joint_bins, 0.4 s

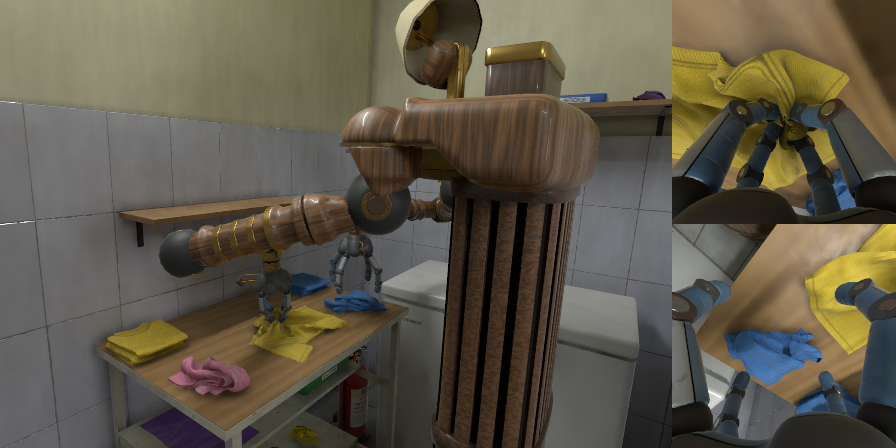R joints 69 75 -97 140 75 -97 72, 445 -249 140, 0 0 -100, 100 0 0, 165, tips 0 -93 179, 91 0 179, 0 91 179, -91 0 179. L joints 27 73 -99 102 -107 77 77, 615 -29 37, 0 -14 -99, 100 0 0, 12, tips 0 18 179, 17 0 179, 0 -14 180, -18 0 179. Torso joints 327. Base. Camera -290 898 592, 57 -80 -17, -81 -59 3

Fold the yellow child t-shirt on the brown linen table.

109 126 128 108 124 132 126 180 128 137 128 116 128 128 128 118 128 140 128 128 152 118 133 138 132 108 110 0 128 128 128 128 128 128 128 128 128 128 128 128 128 128 128 128
